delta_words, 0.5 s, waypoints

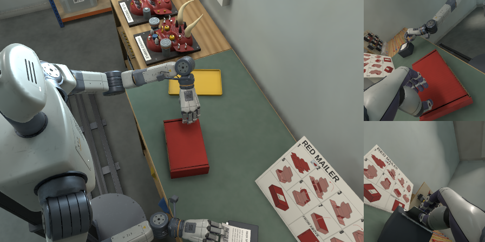R 145 1081 219, 87 47 -16, 46 -88 -9, 0, tips 15 44 123, 23 55 125, 6 56 124, -10 42 57, -22 42 51. L 13 1040 681, -5 100 -3, -22 2 98, 27, tips 15 -26 124, 21 -68 125, 4 -68 125, -12 -69 122, -27 -71 109. Camera 1181, 0 84 54, 100 0 0

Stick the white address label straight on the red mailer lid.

R right 19 up 62 near 1 open 1t500506498i499495498m500498499r500501499l500500500 L right 0 open 1t500500500i500500501m500500500r500500500l500500500
